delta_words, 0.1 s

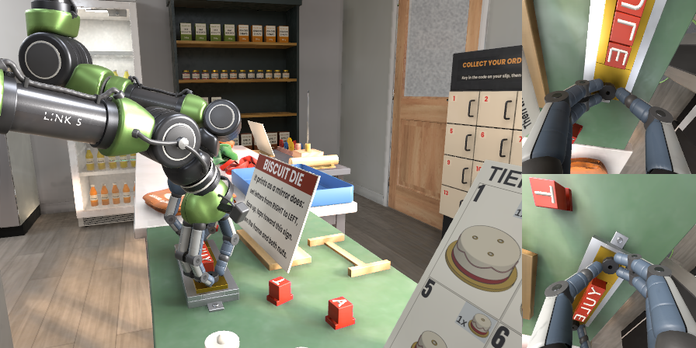R -85 281 574, 0 100 0, -64 0 -77, 17, tips 0 -18 146, 12 15 147, -12 17 146. L -141 281 743, 0 100 0, -91 0 -42, 17, tips 0 18 146, 12 -16 146, -12 -17 146. Base. Camera 328, 0 21 98, 100 2 0

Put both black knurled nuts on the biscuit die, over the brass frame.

R left 1 down 1 away 1 tipaway 0 open 4t500497500i500503500m500503500 L down 1 open 4t500502500i500497500m500497500 B500500500
